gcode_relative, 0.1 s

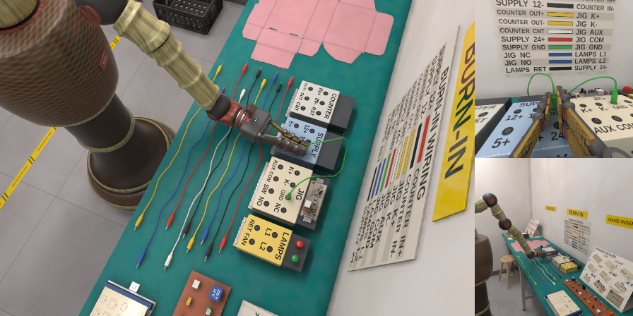R 816 -197 79, 92 -39 -2, -39 -92 2, 10. Base. Camera 711 -588 895, -8 38 -92, 99 11 -5

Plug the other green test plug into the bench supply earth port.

G91 G1 X0.0 Y0.0 Z0.0 A0.0 B0.0 C0.0 S24.7
